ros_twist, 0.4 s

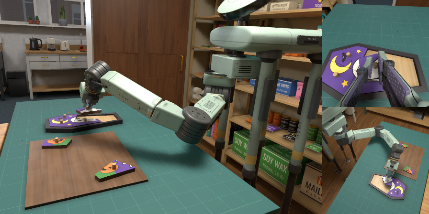R 786 -64 97, 22 -74 -64, -96 -28 0, 11. Base. Camera 710 969 393, -22 -93 -29, -98 22 5

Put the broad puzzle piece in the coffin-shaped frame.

twist: {linear: {x: 0.016, y: -0.052, z: 0.001}, angular: {x: 0.00, y: 0.00, z: -0.74}}
gripper: {position: 0.000}
cmd_vel: {linear: {x: 0.000, y: 0.000}, angular: {z: 0.000}}
